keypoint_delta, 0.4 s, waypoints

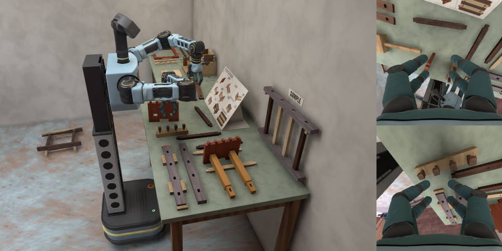R -117 863 1506, -3 97 -23, 100 1 -9, 32, tips 18 -24 131, 19 24 131, -19 24 131, -19 -24 131. L 37 718 1655, -6 99 11, 45 12 -88, 42, tips 19 29 131, 19 -29 131, -19 -29 131, -19 29 131. Base. Camera 1010, 0 53 85, 100 0 0

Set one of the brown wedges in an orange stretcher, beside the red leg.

R477552519517502493514502526t500500501i500500500m500500500r500500500 L500500500502500496498499504i500500500m500500500r500500500 B500500500
